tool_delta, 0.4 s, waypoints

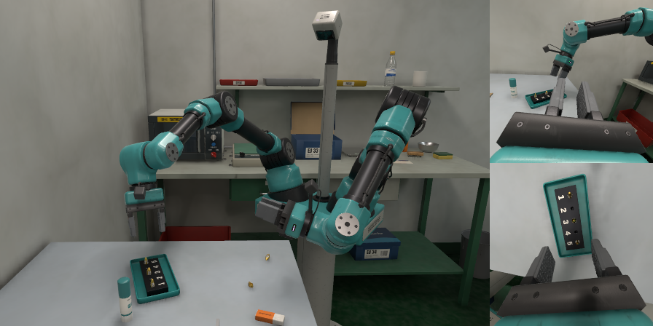R -252 408 862, 14 93 -33, -92 0 -39, 63. L 48 330 827, -93 -26 26, 27 3 96, 23. Camera 526, 0 25 97, 100 -1 0

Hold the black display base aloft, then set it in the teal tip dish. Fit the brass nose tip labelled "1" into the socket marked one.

done
